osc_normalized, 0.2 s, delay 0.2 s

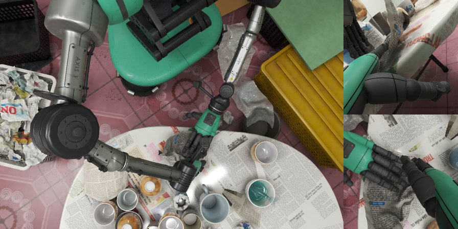R 510 -262 468, -62 -8 -78, 71 37 -60, 29, tips 55 104 75, 27 143 97, 4 153 102, -18 145 98, -40 123 85. L 494 -174 348, 17 -40 -90, -39 81 -43, 96, tips 83 -10 103, 27 -143 97, 4 -153 102, -17 -144 99, -40 -123 85. Camera 495 -291 1375, -12 9 -99, 58 81 0

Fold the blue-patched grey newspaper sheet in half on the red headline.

[0.000, 0.003, -0.045, 0.000, -0.001, 0.012, 0.38, 0.000, 0.000, 0.000, 0.000, 0.000, 0.000, 0.000, 0.000, 0.000, 0.000, 0.000, 0.000, 0.000, 0.000, 0.000, 0.000, 0.000, 0.000, 0.000, 0.000, 0.000, -1.00, 0.000, 0.000, 0.000, 0.000, 0.000, 0.000, 0.000, 0.000, 0.000, 0.000, 0.000, 0.000, 0.000, 0.000, 0.000]
